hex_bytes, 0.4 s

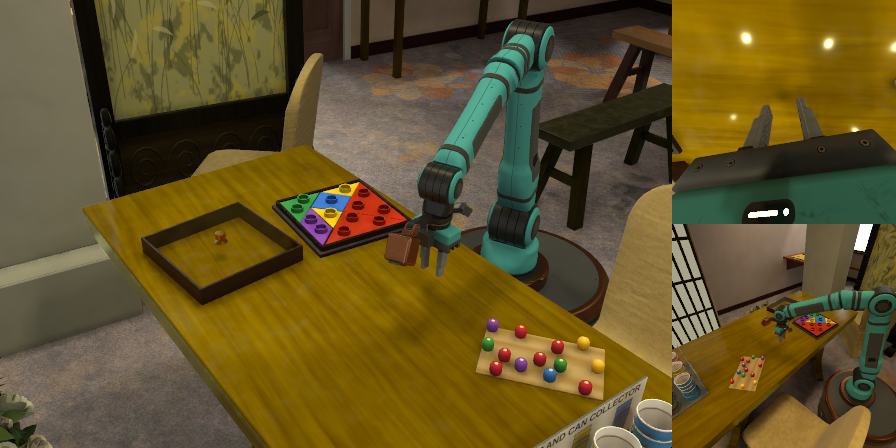R 226 973 1430, -1 100 0, 70 1 -72, 35. Base. Camera 1041, 0 51 86, 100 0 0

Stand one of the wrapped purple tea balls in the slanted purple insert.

76FCB17FF800800800AE0800800800
